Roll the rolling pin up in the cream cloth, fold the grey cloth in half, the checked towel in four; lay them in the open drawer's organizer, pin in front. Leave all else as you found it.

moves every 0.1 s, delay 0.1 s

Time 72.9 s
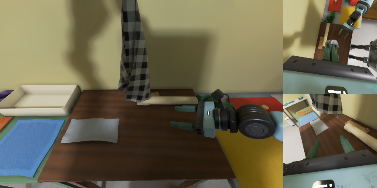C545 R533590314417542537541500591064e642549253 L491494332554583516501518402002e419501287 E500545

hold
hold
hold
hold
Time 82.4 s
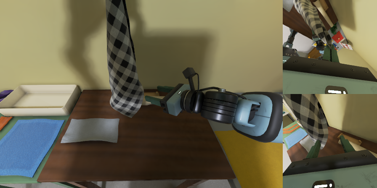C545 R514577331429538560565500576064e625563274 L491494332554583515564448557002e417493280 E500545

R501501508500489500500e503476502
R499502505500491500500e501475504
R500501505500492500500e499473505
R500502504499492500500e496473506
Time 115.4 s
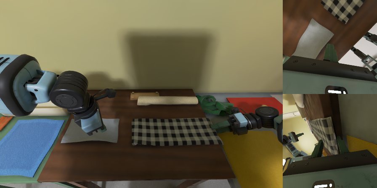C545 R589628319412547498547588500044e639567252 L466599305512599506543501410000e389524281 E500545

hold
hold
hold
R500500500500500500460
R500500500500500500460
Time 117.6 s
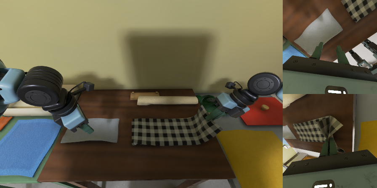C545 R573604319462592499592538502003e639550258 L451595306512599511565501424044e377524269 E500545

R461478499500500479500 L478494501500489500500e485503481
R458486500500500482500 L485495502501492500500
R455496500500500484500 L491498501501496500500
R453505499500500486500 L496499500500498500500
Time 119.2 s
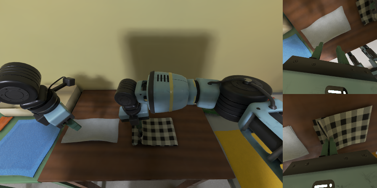C545 R500620318517598499598483501003e564554301 L441592306510599514577500437044e370526260 E500545

R492510500
R496505500
hold
hold
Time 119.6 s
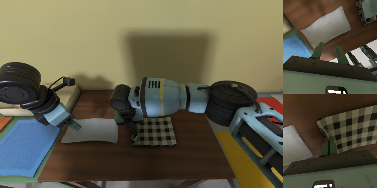C545 R495625318517599499599483502003e560557300 L441592306510599514577500437044e370526260 E500545

hold
R500500501500500500525
hold
R499500500500500502500
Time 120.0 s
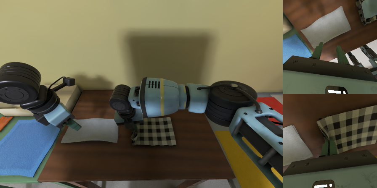C545 R495625318517599500599483502010e560557300 L441592306511599514577500437044e370526260 E500545

R497500499500500504500
R491500500500500508500
R485499500500500513500
R482492500500500515500
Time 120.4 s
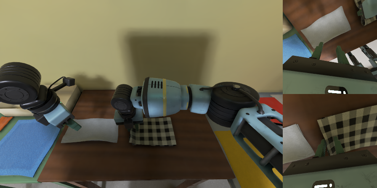C545 R493625318508600500600492502028e562558300 L441592306511599514577500437044e370526260 E500545

R486483500500499515500 L502500501
R501475503500496510500e521490502 L507501501500499500500
R520473506501494503500e526483502 L512502501499497500500
R537479509502490499500e534484499 L519504501499496501500
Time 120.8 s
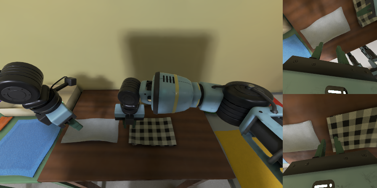C545 R490617318491600500599509505028e569557300 L443592306510599514578500438044e371525261 E500545

R548486511503487498500e540488496 L525505502499495501500
R554490513503485498500e543490493 L528505503499494501500
R555491513503485497500e544491490 L528505503498494501500
R554490513503485497500e542490487 L527505503498494500500
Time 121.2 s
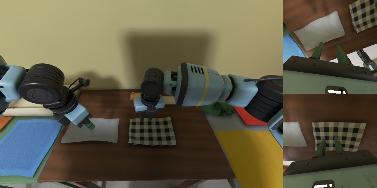C545 R511610323493600503597506525028e586552299 L454594307508599512583501444044e379523271 E500545

R554491513503485497500e541491485 L527506502499494500500
R555491514503485497500e540491483 L528505503499494501500
R555492513503485497500e538493481 L528505502499494501500
R555490514504485497500e536492479 L528504503499493501500
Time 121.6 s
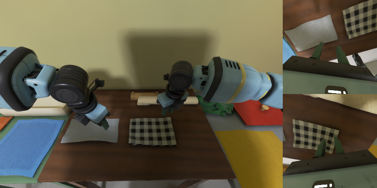C545 R535606329496600507589501546028e604548292 L466596308505599511588500452044e390521281 E500545

R554491513504485497500e533493478 L528505502499494501500
R553491513503484497500e531494477 L528506503498494500500
R550491514503484498500e525495479 L530506503499493500500
R542493515503483499500e520497482 L535508504499492500500
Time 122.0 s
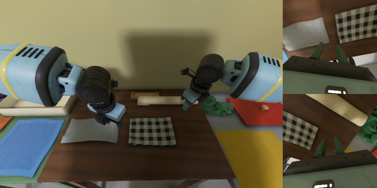C545 R558602335498599511576494565028e619545283 L478599310504600509592500461044e403520289 E500545

R534494516503482500500e515498486 L541509505500492500500
R525496517503480501500 L547512506501491500500
R519495518503479501500 L552511508502490500500e555508514
R516496518503478502500 L554513508502490500500e556509510
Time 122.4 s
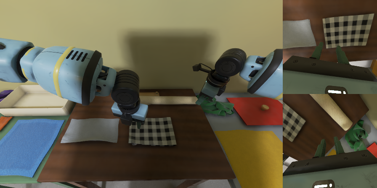C545 R572600342493599514555491583028e626544276 L497603312502600510596501473044e421522296 E500545

R515497518502478502500 L554513507502490499500e555510506
R515496518503478502500 L554512508502490499500e555512502
R515500516502478502500 L553515507501490500500e554517499
R515495517503479502500 L552512508502490499500
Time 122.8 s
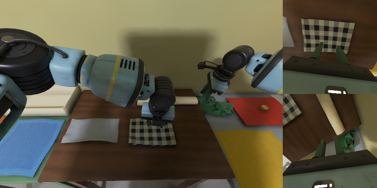C545 R578599350486598514525490596028e626545276 L520609316500599512599501489044e445528300 E500545

R513498515502481502500 L548512506502491499500
R510496512502486502500 L536508506502493499500
R507498508502491501500 L523506503501496500500
R503499504501495500500 L511503502
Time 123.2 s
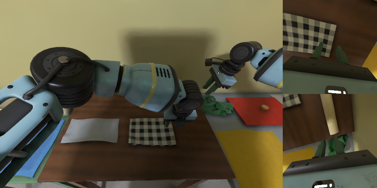C545 R584597356479597513501487599028e625546277 L539613318499599514600501501044e468536296 E500545

hold
hold
hold
L499506500500500501500e499511501
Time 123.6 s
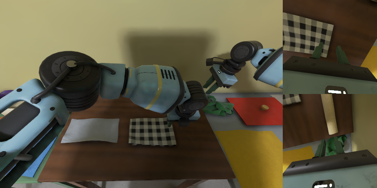C545 R584597356479597513499487599028e625546278 L540614319499599514600501501044e469537296 E500545

L498513500500500503500e500521501
L497521500500500505500e503528499
L497525500500500505500e505532498
L497523499500500504500e504529497
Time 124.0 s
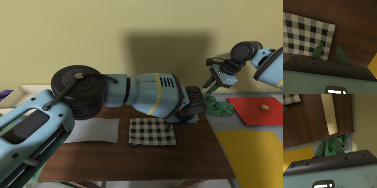C545 R584597356479597513499487599028e625546278 L539620319494599514600506501044e469544296 E500545

L498518499501500503500
L499511500
L500507500500500500500
hold
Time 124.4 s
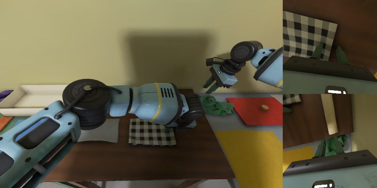C545 R584597356479597513499487599028e625546278 L538626319491599515600509501043e471552295 E500545

L500505500
hold
hold
L498505500500500501495
L496505500
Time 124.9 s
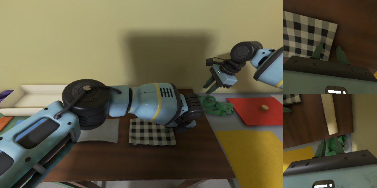C545 R584597356479597513499487599028e625546278 L538626319492599514600508501043e471553295 E500545

L494505500500500501495
L492505500
L491505500500500502495
L491504500
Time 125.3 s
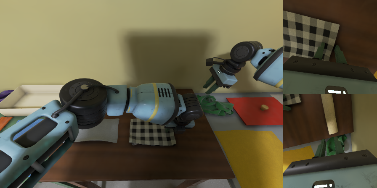C545 R584597356479597513499487599028e625546278 L537626319493599514600507501030e469553296 E500545

L492504500499500502495
L492504501
L495504501500500501495
hold
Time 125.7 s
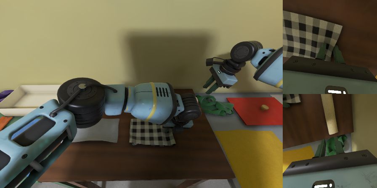C545 R584597356479597513499487599028e625546278 L535626319491599514600509501020e468552296 E500545

L499505501500500500495
hold
R500501500500500500540 L499504500500500500492
R500501500500500500540 L498502500500500500492
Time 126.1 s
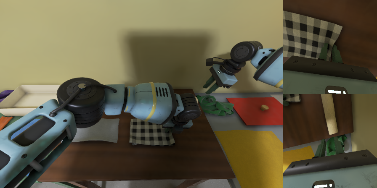C545 R584597356479597513499487599028e625546278 L535626319491599514600509501012e467552296 E500545

R500500501500500500540 L496500500500500500495
R500500501500500500529 L493493501500500500495
L490486501
L487477501
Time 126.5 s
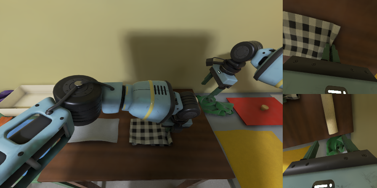C545 R584597356479597513499486599076e625546278 L533623319491599514600509501005e466551297 E500545

L485466500
L481458500500501501500e479472506
L479454500499503501490e478468504
L479453500498506502500
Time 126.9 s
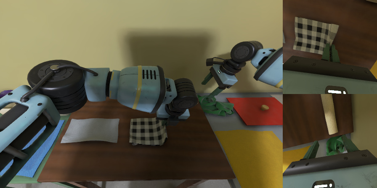C545 R584597356479597513499487599076e625546278 L525606318491599514600509499004e455539300 E500545

L478452501498508502500
L478453500497509503500
R499500500 L478451501497510503500
R496500500 L475456501498512503500
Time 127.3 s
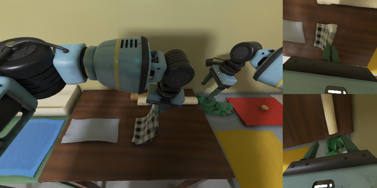C545 R584598356479597513499487599076e625546278 L517588318490599512599512487004e448531300 E500545

R493501501500500499500 L471461501499515503500e475476496
R487503502500500498500 L464468502500518503500
R481505502499501497500 L458475502501520503500
R476505503499501496500 L453482502503522502500
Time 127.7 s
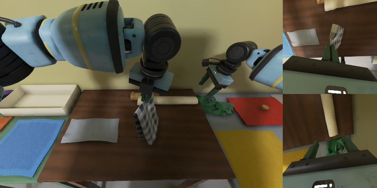C545 R580598356481597513499487599076e623546279 L503571318489598514592515464004e436521298 E500545

R473506504499500496500 L450486503504524502500
R472507504499500496500e481497515 L449488503504525502500e445498484
R472507503499501496500 L450488503503525502500e445499480
R472506504499501496500 L450488503504525502500
